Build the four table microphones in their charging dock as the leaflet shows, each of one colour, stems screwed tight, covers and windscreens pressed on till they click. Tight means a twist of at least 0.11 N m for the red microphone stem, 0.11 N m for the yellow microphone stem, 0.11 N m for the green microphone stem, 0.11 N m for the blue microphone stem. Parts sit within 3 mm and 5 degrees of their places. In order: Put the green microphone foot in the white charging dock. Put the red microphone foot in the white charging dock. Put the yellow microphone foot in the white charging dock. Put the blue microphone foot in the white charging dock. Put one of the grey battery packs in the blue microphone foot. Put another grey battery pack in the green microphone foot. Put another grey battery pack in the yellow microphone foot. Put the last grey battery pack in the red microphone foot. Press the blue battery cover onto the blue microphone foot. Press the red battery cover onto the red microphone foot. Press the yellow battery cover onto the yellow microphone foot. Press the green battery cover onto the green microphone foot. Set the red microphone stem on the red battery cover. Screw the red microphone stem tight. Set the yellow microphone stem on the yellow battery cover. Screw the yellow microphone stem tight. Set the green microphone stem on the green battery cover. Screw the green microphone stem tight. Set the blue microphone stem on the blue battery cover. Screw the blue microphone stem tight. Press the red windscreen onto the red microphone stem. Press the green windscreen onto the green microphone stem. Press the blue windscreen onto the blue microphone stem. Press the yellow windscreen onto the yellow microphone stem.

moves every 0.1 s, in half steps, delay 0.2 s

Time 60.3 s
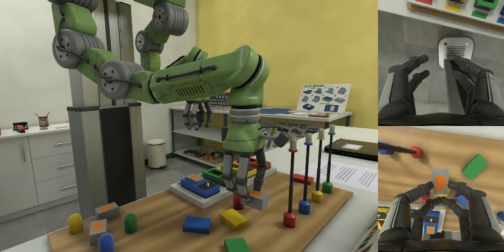C510 R523554369501600499426500433024t518480646i518520646m482505645r482495645e452496399 L508536465500600500436500423049t518533647i518468647m482468647r482532647e455489518

R464502610
R469500612
R477500615
R483498613
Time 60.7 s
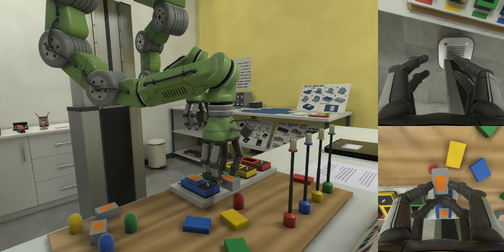C510 R517555388500600499423500436024t518480646i518520646m482505645r482495645e441499408 L508536465500600500436500423049t518533647i518468647m482468647r482532647e455489518

R492500604
R497502590
R501508568
R501514546
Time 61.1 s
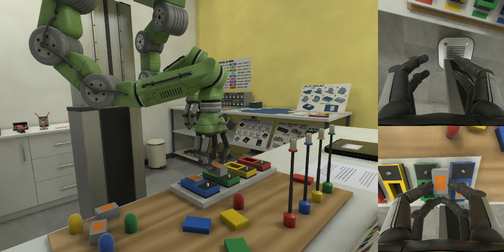C510 R515555410500600499423499436024t518480646i518520646m482505645r482495645e438500412 L508536465500600500436500423049t518533647i518468647m482468647r482532647e455489518

R500512524
hold
hold
hold
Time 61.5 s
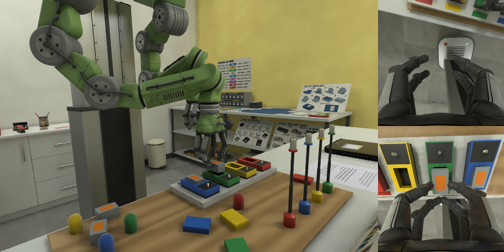C510 R515557419500600500423500436024t518480646i518520646m482505645r482495645e439501413 L508536465500600500436500423049t518533647i518468647m482468647r482532647e455489518

hold
R498500500
R498502498
R498504498
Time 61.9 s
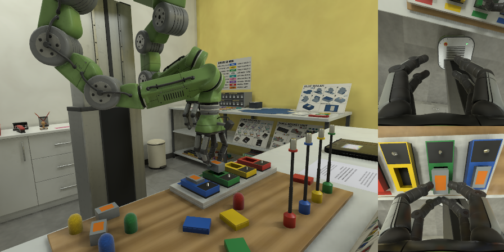C510 R515557419500600500423500436024t518480646i518520646m482505645r482495645e439501413 L508536465500600500436500423049t518533647i518468647m482468647r482532647e455489518

R498506498
R498506498
R498506500
R500506500
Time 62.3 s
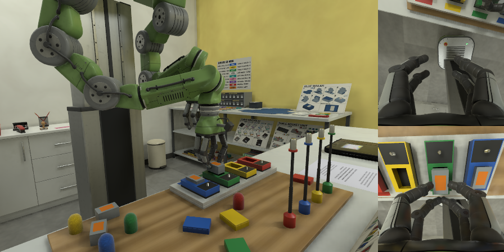C510 R515558418500600500423500436024t518480646i518520646m482505645r482495645e438501413 L508536465500600500436500423049t518533647i518468647m482468647r482532647e455489518

R500508500
R498510500
R498512500
R498510500
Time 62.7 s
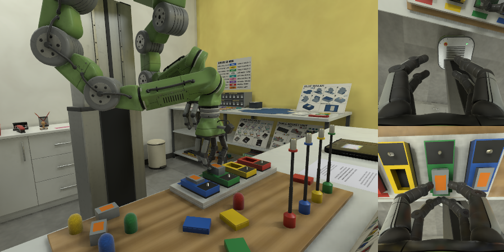C510 R515560418500600500423500436024t518480646i518520646m482505645r482495645e438502413 L508536465500600500436500423049t518533647i518468647m482468647r482532647e455489518

R498508500
hold
hold
hold
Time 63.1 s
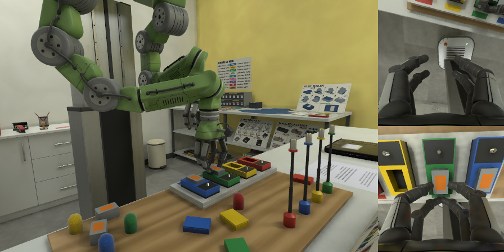C510 R515562418500600500423500436024t518480646i518520646m482505645r482495645e438502413 L508536465500600500436500423049t518533647i518468647m482468647r482532647e455489518

hold
hold
R500502500
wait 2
R498500500t500516494i500477491m500480489r500520489
Rt500508498i500489497m500490496r500509496
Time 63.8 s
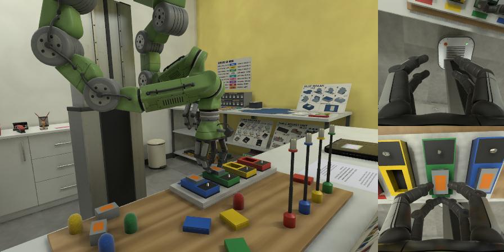C510 R515562418500600500423500436024t518480646i518520646m482505645r482495645e438502413 L508536465500600500436500423049t518533647i518468647m482468647r482532647e455489518

Rt500499500i500500501m500500501r500500501
R498498498i500501500m500501500r500499500
R498496498t500499499i500502500m500501499r500499499
R500492500t500499500i500503500m500502499r500498499
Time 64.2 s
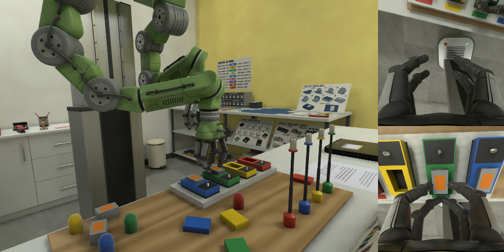C510 R515562418500600500423500436027t518477646i518521647m482507646r482493646e438502413 L508536465500600500436500423049t518533647i518468647m482468647r482532647e455489518

R500474500t500497500i500504500m500503500r500497500
R500454500t500491501i500509500m500515501r500485501
R498432500t500493500i500506500m500519501r500481501
R498420500t500496500i500503500
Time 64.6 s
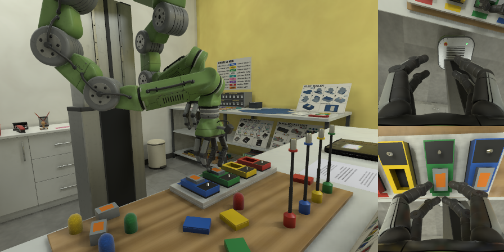C510 R515555418500600500423500436039t518472647i518527647m482514646r482486646e438501413 L508536465500600500436500423049t518533647i518468647m482468647r482532647e455489518

R500428500t500501500
R500450500t500502500i500499500m500504500
R498476500t500502500r500498500
hold
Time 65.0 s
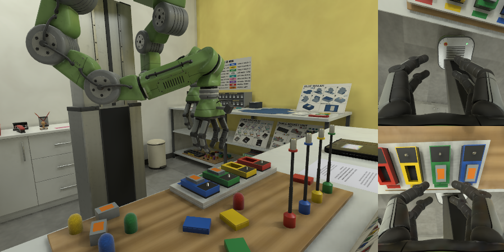C510 R515542418500600500423500436041t518471646i518528647m482527646r482473646e440496413 L508536465500600500436500423049t518533647i518468647m482468647r482532647e455489518

hold
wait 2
B495507500
B488519500
B479532499
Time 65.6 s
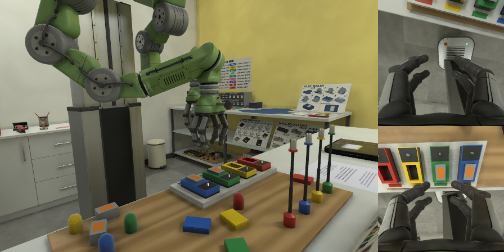C510 R515542418500600500423500436040t518472646i518528647m482528646r482472646e440496414 L508536465500600500436500423049t518533647i518468647m482468647r482532647e455489519

B472542499
B467549500
B466550500
B468547499
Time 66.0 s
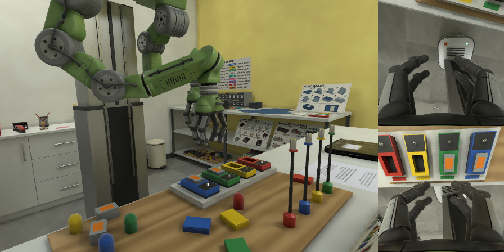C510 R516542434500600500423500436040t518472646i518528647m482528646r482472646e441496433 L509536480500600500436501423049t518533647i518468647m482468647r482532647e456489538

B473540499
B480530500
B489517500
hold
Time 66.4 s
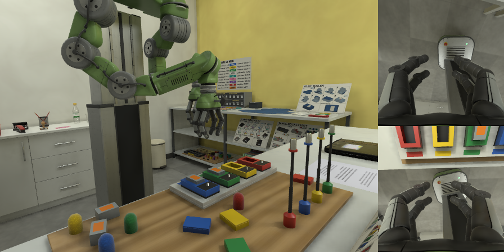C510 R517542458500600499423500436040t518472646i518528647m482528646r482472646e442496453 L511536504500600499436500423049t518533647i518468647m482468647r482532647e458489558

hold
hold
hold
hold
